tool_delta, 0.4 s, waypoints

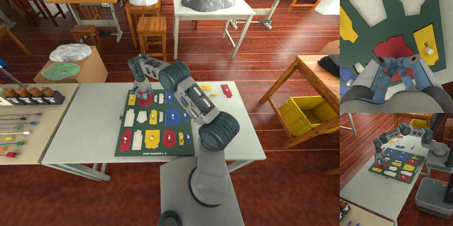R -173 688 601, 0 100 0, -35 0 93, 5, tips 0 -10 158, 13 0 156, 0 14 158, -12 0 157. Base. Head -4 56. Camera 720, 0 83 56, 100 0 0

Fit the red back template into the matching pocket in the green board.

R499501497500500500511t500494500i506500500m500506499r494500500 B500500500
